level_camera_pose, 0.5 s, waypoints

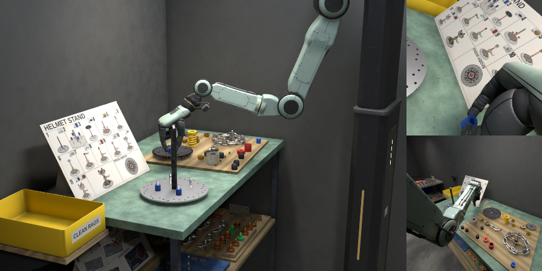R -128 665 2182, -5 100 -1, -96 -5 -27, 5, tips 19 38 149, 22 70 150, 9 54 76, -13 51 68. Camera 763, 0 27 96, 100 0 0
R468666795495600499404495473005t500500500i500500500m500500500r500500500

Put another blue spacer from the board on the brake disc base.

R470667752495600498404495473000t503513497i501489496m500499500r500499500
